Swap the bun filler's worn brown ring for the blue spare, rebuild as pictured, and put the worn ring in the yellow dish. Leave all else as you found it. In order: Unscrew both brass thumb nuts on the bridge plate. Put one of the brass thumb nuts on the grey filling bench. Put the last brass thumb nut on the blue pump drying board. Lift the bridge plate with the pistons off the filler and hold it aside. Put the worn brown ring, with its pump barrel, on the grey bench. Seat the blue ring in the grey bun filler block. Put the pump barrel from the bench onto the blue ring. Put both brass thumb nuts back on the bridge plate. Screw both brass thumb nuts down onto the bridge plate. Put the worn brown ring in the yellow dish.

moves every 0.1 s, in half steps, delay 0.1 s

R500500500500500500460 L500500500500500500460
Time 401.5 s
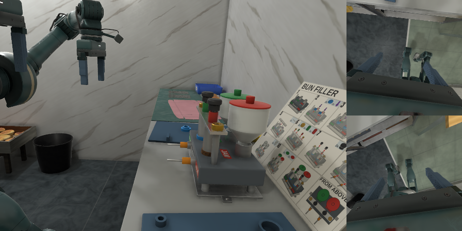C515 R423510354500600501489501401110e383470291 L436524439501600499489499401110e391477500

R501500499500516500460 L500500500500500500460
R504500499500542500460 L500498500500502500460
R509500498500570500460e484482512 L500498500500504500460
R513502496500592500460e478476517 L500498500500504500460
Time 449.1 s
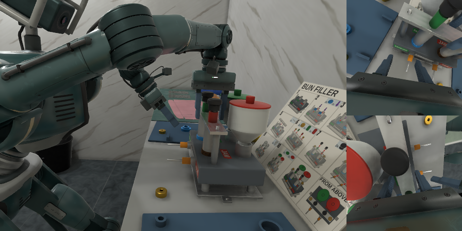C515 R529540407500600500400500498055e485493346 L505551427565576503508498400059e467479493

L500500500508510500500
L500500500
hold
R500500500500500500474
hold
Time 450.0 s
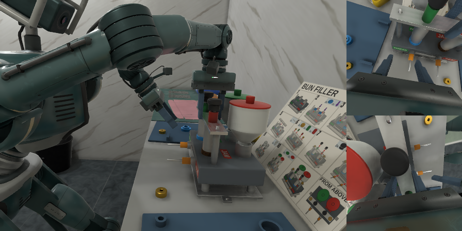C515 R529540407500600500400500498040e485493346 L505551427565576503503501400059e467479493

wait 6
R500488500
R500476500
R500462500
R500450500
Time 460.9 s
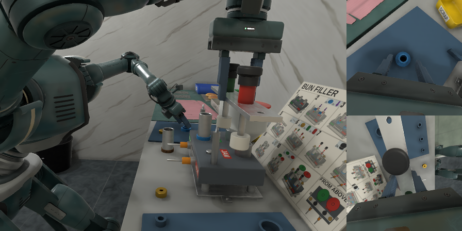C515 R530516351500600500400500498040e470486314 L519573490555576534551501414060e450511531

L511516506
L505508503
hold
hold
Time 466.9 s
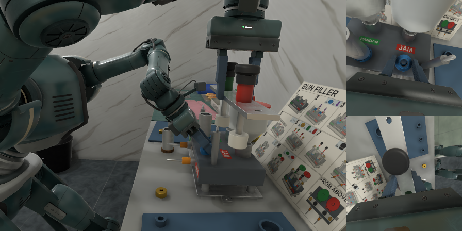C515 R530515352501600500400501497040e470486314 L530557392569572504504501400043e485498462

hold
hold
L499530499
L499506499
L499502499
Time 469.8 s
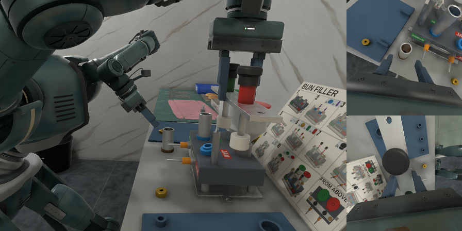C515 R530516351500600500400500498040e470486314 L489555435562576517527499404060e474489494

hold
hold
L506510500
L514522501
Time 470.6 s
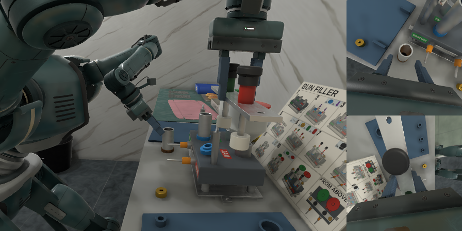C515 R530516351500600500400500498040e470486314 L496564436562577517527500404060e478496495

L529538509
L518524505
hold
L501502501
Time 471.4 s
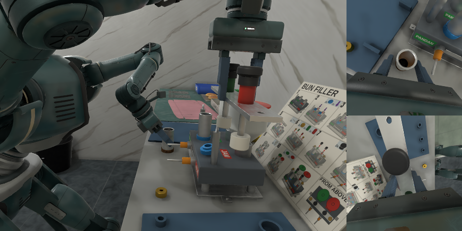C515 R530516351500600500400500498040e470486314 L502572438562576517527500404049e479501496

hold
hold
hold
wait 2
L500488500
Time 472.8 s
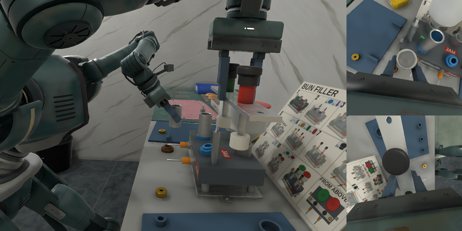C515 R530516351500600500400500498040e470486314 L510547429562576517527500404039e475488492

L551494419500508500500
L535500407500516500500
L518502398499522499500
L515502400499524499500
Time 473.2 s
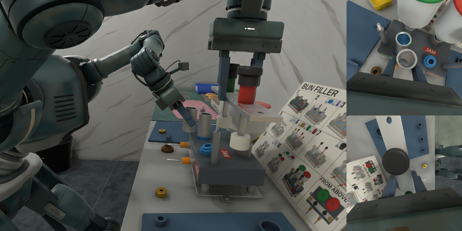C515 R530516351500600500400500498040e470486314 L518546409563577511517500401039e480490476

L522502408500524500500e511506437
L541506431500518500500
L553506460499512499500
L546506483
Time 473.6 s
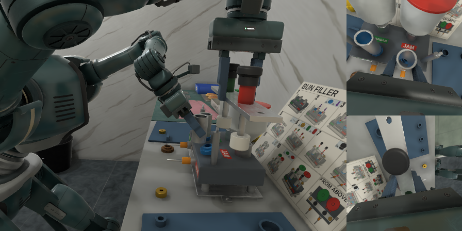C515 R530516351500600500400500498040e470486314 L526547394564577503503500400039e483492465

L530504495
L516502499
hold
hold
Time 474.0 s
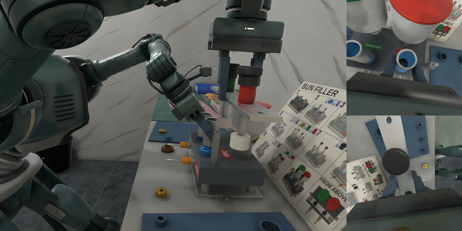C515 R530516351500600500400500498040e470486314 L531548393565576502503500400039e483494464

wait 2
L494500500500500500490
L490500498
L492500497
L496504498
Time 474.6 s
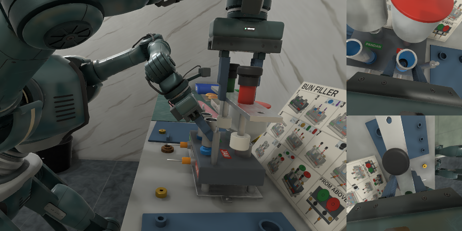C515 R530516351500600500400500498040e470486314 L529548393565576502503500400039e483494464

L500506500
L501506501
L503504500
L504504502
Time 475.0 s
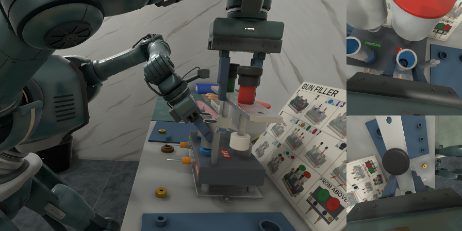C515 R530516351500600500400500498040e470486314 L529549392565576502503500400039e483494464

L506504500
L507506502
L507508502
L507508502
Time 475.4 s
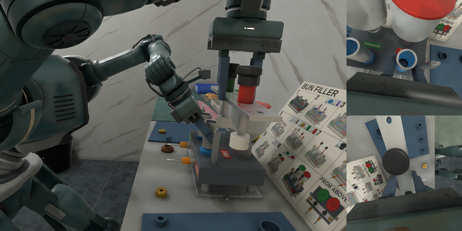C515 R530516351500600500400500498040e470486314 L530549392565576501503500400039e484495464

L506510500
L503512500
L503514500
hold
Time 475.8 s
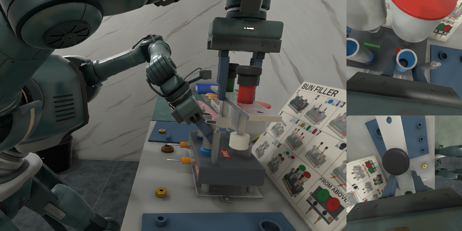C515 R530516351500600500400500498040e470486314 L530550392565576502503500400039e484495464

L503514500
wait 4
L501506501
L499500501
L496498501
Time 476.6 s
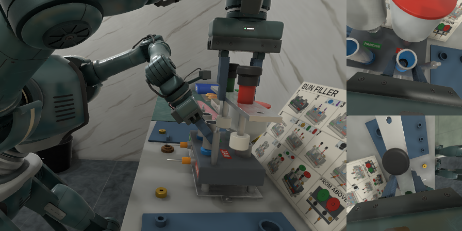C515 R530516351500600500400500498040e470486314 L530550392565576502503500400039e484495464

L494498500
hold
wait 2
L500500500
L500504500
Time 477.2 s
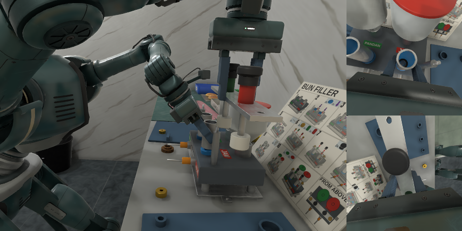C515 R530516351500600500400500498040e470486314 L530549392565576502503500400039e484495464

L499508501
L499508501
L499512501
L499514501
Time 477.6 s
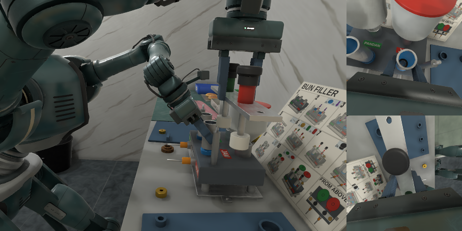C515 R530516351500600500400500498040e470486314 L530550392566575501503499400039e484495464

L500516500
L500520500
L499516501
L497508500501502504500
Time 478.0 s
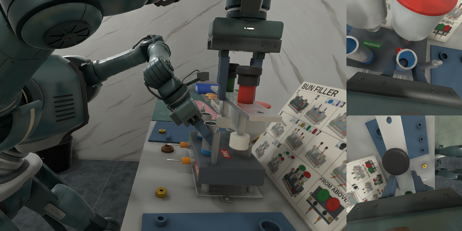C515 R530516351500600500400500498040e470486314 L530551392566575502503500400039e484495464

L497500500501500501500
L497498500500500500500
hold
hold
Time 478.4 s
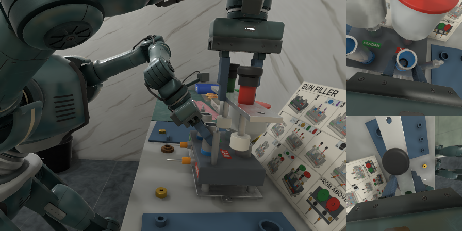C515 R531516351500600500400500498040e470486314 L530551392566575502503500400039e484495464

L497504500
L499510501
L500518500
L500524500
L500530500
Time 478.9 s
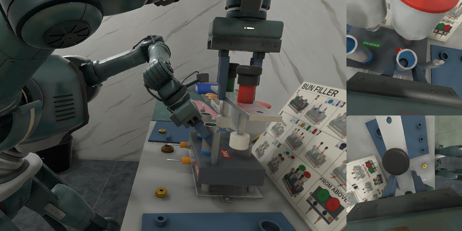C515 R530515351500600500400500497040e470486314 L530551393567574501503500400039e484495464

L499536501
L499540501
L500544500
hold
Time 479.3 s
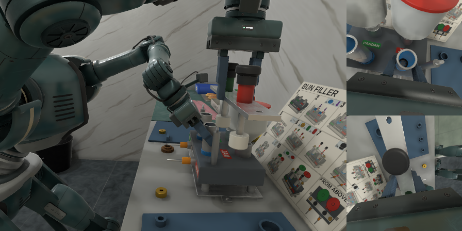C515 R530515351500600500400500498040e470486314 L530551393568574501503499400039e484496464

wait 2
L499546501
L499548501
L499550501
L499552501
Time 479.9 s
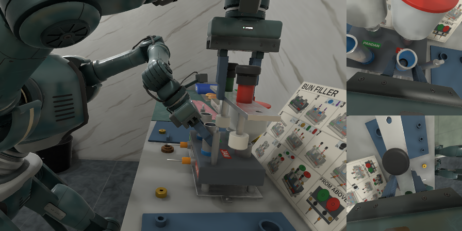C515 R530515351500600500400500498040e470486314 L530551393568573501503499400039e484496464

hold
hold
L497552500
hold
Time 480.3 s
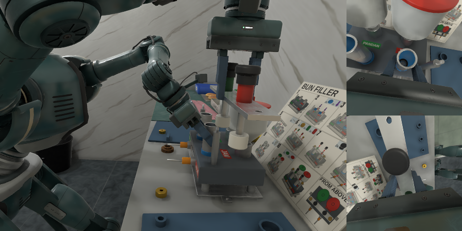C515 R530515351500600500400500498040e470486314 L530551393569573501503499400039e484496464

hold
L497540500
L497526500
L497514500
L497502500
L497500500
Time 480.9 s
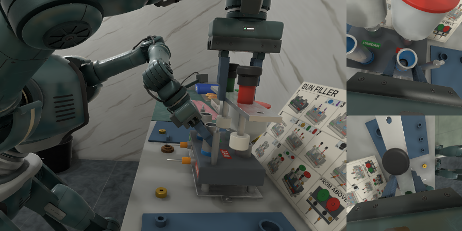C515 R530516351500600500400500498040e470486314 L531552393567574501503499400039e484496464

hold
hold
L499498501500500500500
hold
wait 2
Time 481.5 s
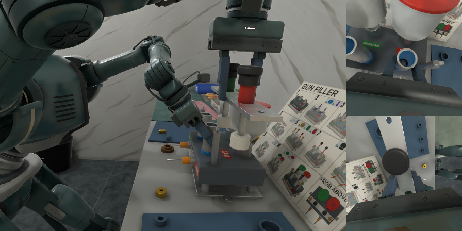C515 R531516351500600500400500498040e470486314 L531551392566575501503499400039e484495464

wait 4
L500500500500500500522
hold
hold
hold
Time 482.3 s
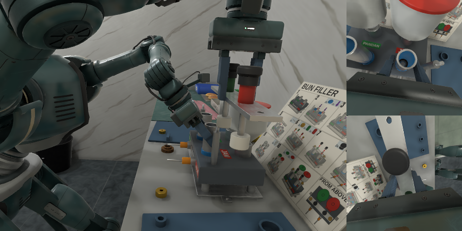C515 R530516351500600500400500498040e470486314 L531551393566575501503499400058e484495464

L499502501
L497514500500500503500
L497528500501500504500
L499532499501500504500
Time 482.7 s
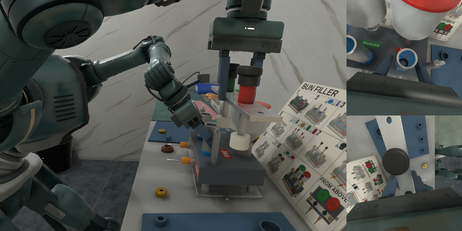C515 R530516351500600500400500498040e470486314 L530553393565576501503500400061e485497464

L500526500
L500514500
hold
hold
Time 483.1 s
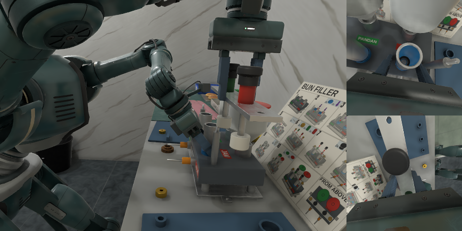C515 R530516351500600500400500498040e470486314 L530558392564577502503500400061e485499463

L500500500501500501475
hold
hold
hold
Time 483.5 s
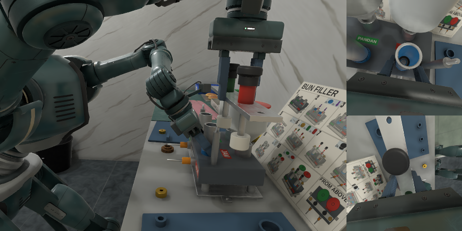C515 R530516351500600500400500498040e470486314 L530558392564577502503501400044e485499463

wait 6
L499498499
L499496499
hold
L499494499
hold
hold
hold
L500498500
hold
hold
hold
L500500500500500500500
hold
hold
hold
L500500500500500500517
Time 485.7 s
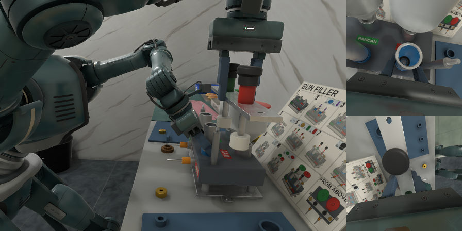C515 R530516351500600500400500498040e470486314 L530558392563577502503501400043e485499463

hold
hold
hold
L497498500
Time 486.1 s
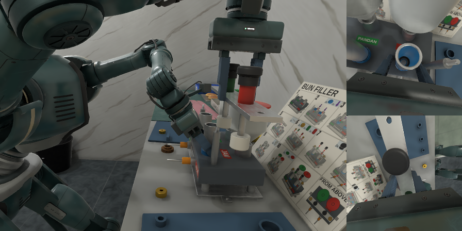C515 R530516351500600500400500498040e470486314 L531558392563577502503501400060e485499463

L493494501
L486488499499500499500
L477482499
L466476498
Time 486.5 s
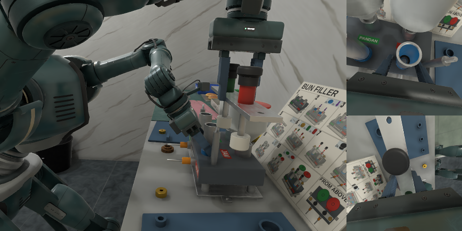C515 R530516351500600500400500498040e470486314 L528556392564577502503500400060e485497464

L453468499
R498496504 L446466500496494501500
R499496514 L446466506482476500500
R500498530 L451472514464456502500
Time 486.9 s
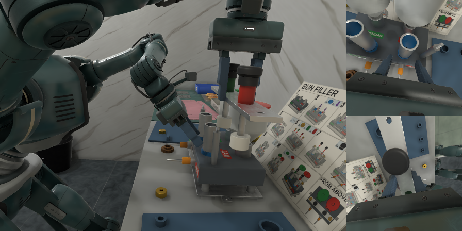C515 R530516352500600500400500498040e471486314 L518549392564577502507497400060e482492465

R498498555 L460482530449436506500
R496496579 L471492545440422508500
R496496595 L477502564437416511500
R497496602 L480506577440412514500
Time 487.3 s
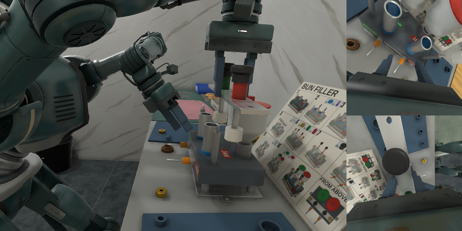C515 R530516365500600500400500498040e474485323 L510546400558581502554463424060e482494475

R497498607 L481508584441408515500e488520589
R496498606 L483508585445408517500e481520590
R496496606 L481508587448406517500e475524589
R496496600 L481508587454404517500e468522585
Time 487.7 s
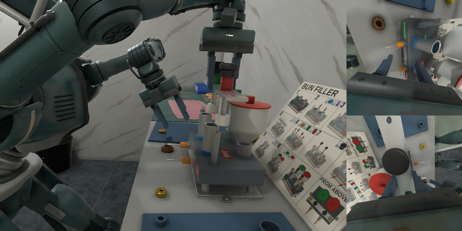C515 R529516389500600500400500498040e479483341 L506548418546589501589454495060e479499495

R497500586 L481506587457400517500
R496506565 L481506587459400518500
R498518537 L480506585465400518500
R499530514 L480506585471398518500
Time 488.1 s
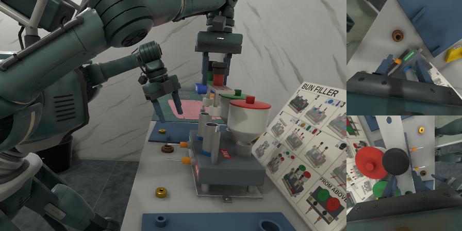C515 R529517406500600500400500498040e480485353 L502549438532595500568477570060e470504513

R500536503 L480506585473396518500e446516562
R500540500 L481506587476396519500e442514558
R499548499e507510481 L481506587481396517500e442516549
R499552499e507512481 L480510585486394518500e445518544
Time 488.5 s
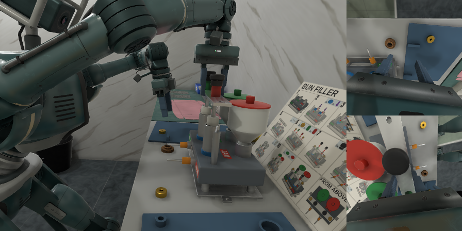C515 R529526407500600500400500498040e482488350 L498551457517598500500500600060e457508525

R500542500e506512486 L480518580491394516500
R499528501e503510492 L482530570492394515483
R499512501e500504497 L489542553497394511500
L491550538498392507500
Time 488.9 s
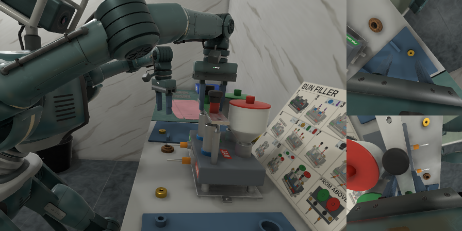C515 R529535407500600500400500498040e483490348 L494556473504600500427503569055e447513533

L495550521500392503500
L497542508500398500500
L500528503500414500500
L499516501500434500500
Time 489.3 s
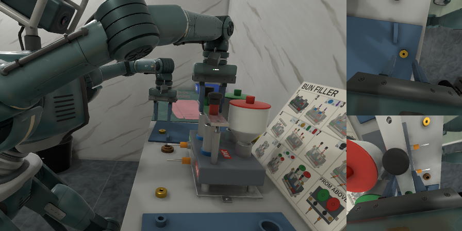C515 R529535407500600500400500498040e483490348 L493566477500600500400500498043e446516534

L499508501500464500500e499492499
Le499490499
hold
hold
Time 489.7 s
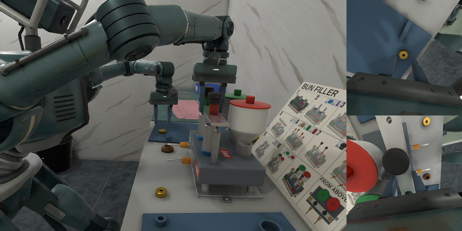C515 R529535407500600500400500498040e483490348 L493567477500600500403500475043e445515534

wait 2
R499500499
R499502499
R499504499
R499506499
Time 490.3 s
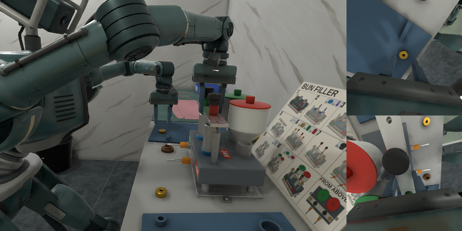C515 R529536407500600500400500498040e483490347 L493567477500600500403500475043e445515534

R500508500
R500508500
R500508500
R500508500
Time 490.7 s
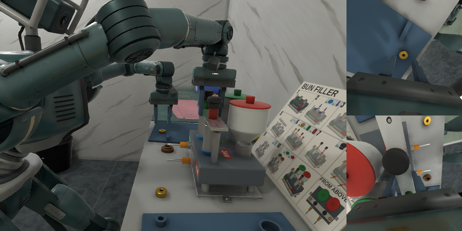C515 R529538407500600500400500498040e484491347 L493567477500600500403500476043e445515534

R500508500
R499506499
R499504499
hold
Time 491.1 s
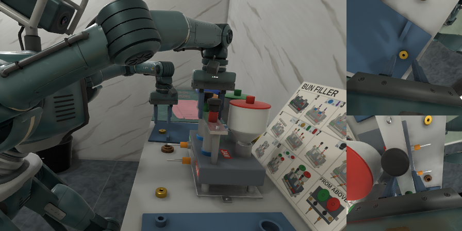C515 R529540406500600500400500498040e484492346 L493567477500600500403500475043e445515534

hold
R500502500500500500514
hold
hold
hold
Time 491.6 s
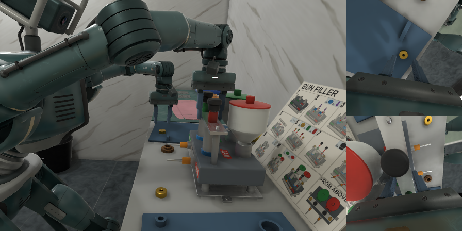C515 R529540406500600500400500498054e484492346 L493567477500600500403500475043e445515534

R499498501
R500488500
R500474500
R494458500
